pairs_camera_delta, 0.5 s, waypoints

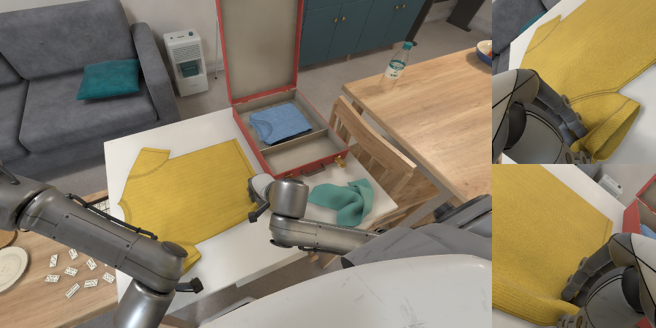R 36 117 742, -1 59 81, -39 -74 54, 15, tips 16 34 134, 25 65 135, 6 66 135, -11 63 131. L -197 272 626, 0 60 80, 39 74 -55, 14, tips 16 -33 134, 25 -62 136, 6 -64 135, -11 -64 131. Base. Head -24 53. Camera 683, 0 -60 -80

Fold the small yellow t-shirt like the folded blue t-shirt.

R: position x=-1 y=-2 z=+6 rotation rx=-0.2 ry=+0.2 rz=-0.1 grip=-15 thumb thumb_x=+1 thumb_y=+9 thumb_z=+0 index index_x=+0 index_y=-9 index_z=+0 middle middle_x=+0 middle_y=-9 middle_z=+0 ring ring_x=+0 ring_y=-11 ring_z=+0 | L: position x=-2 y=-3 z=+5 rotation rx=+0.0 ry=+0.0 rz=+0.1 grip=-14 thumb thumb_x=+2 thumb_y=-10 thumb_z=+0 index index_x=+0 index_y=+11 index_z=-1 middle middle_x=+0 middle_y=+10 middle_z=+0 ring ring_x=+0 ring_y=+10 ring_z=+0
